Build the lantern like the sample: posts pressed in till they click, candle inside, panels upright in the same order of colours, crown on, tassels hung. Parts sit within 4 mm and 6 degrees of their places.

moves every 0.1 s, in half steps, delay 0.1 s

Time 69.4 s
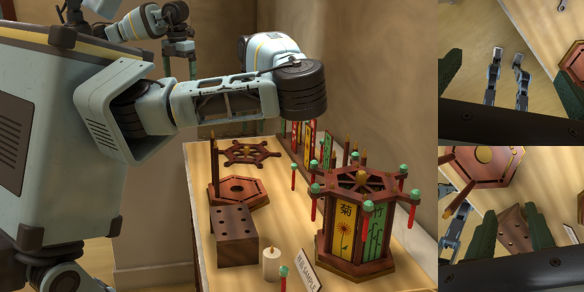C524 R521604517499600500598501479034e533555441 L464589598501600501574500433110e393558620

R606502479500484498500
R608502479500482498500e498504490
R608506479500482500500e498500494
R608508481500482500500
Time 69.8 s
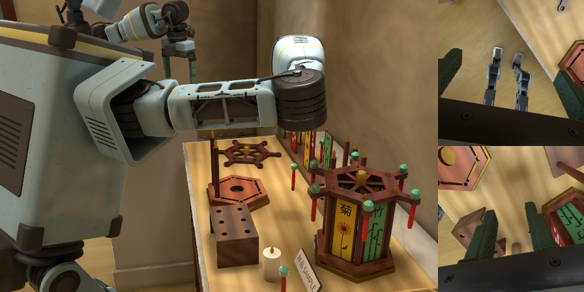C524 R544604512500600500600500492034e532557436 L464589599501600501574500433110e393558620

R604514481500484498500
R596522483500484498500
R568528489500488498500
R540530494500492498500
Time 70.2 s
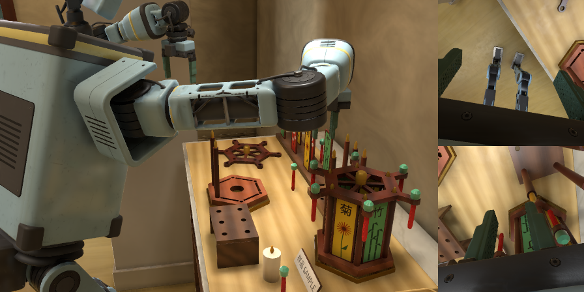C524 R566607507499600500600501504034e533559438 L464589598501600501574500433110e393558620

R516522498
hold
hold
hold
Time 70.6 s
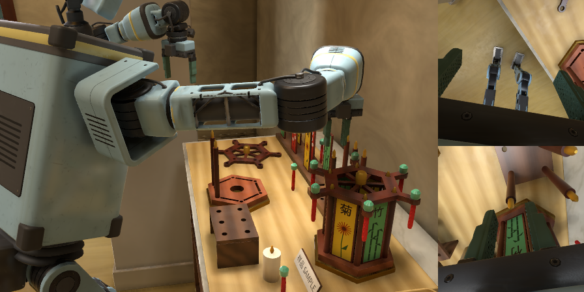C524 R571611506500600500600500507034e534560439 L464589598501600501574500433110e393558620

R500530500
R500560500
R500578498e502516502
R500580500
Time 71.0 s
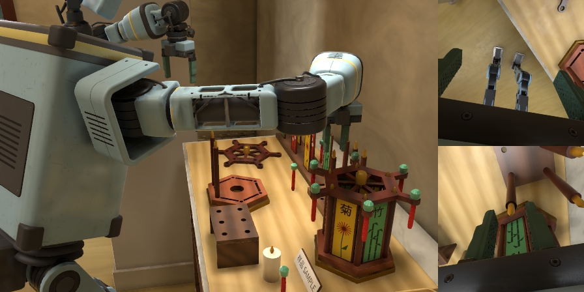C524 R571617506500600500600500507034e534562439 L464589599501600501574500433110e393558620

R500576500
R500566500
R500538500
hold
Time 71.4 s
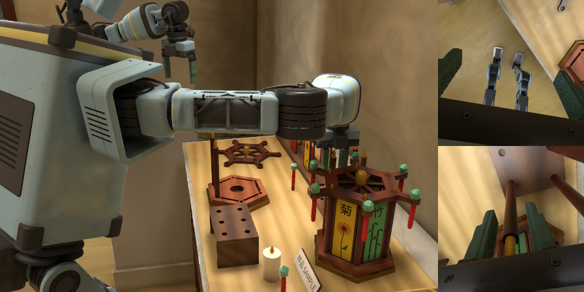C524 R572633506500600500600500507034e534566440 L464589599501600501574500433110e393558620

hold
R500498500500500500466
R500500500
hold
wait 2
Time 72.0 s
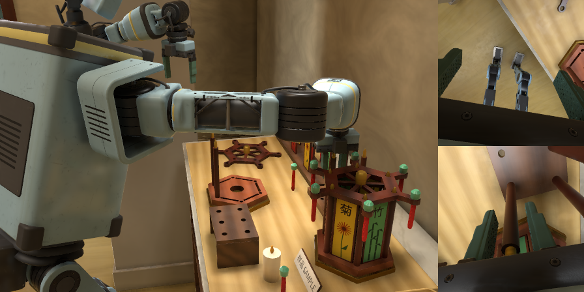C524 R571635506500600500600500507034e534566440 L464589599501600501574500433110e393558620

hold
hold
hold
R500494500
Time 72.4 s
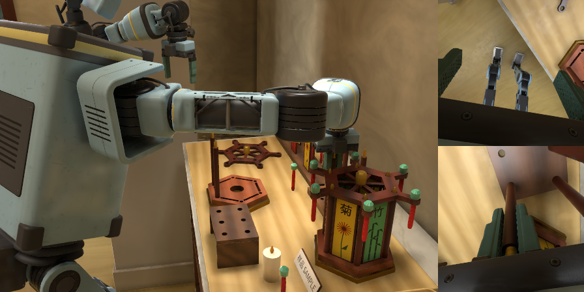C524 R571635506500600500600500507014e534566440 L464589599501600501574500433110e393558620

R498468502
R492438506
R472426520
R450428535e500472506
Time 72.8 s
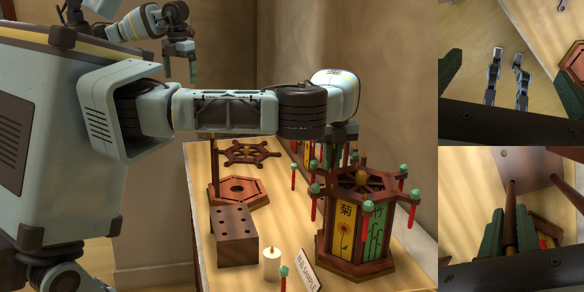C524 R570626507500600500600500507014e534565439 L464589598501600501574500433110e393558620

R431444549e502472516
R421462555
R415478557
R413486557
